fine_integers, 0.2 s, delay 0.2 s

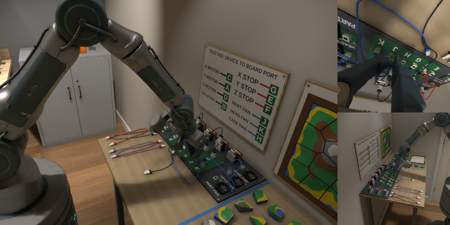R 607 186 57, 28 23 -93, -58 81 3, 9. Base. Camera 431 -500 628, 9 87 -49, 100 -8 5
60737,18590,5656,-8507,26562,1953,937,0,0,0

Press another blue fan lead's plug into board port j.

60702,18460,5195,-8817,26434,2325,0,-5,-3,-2
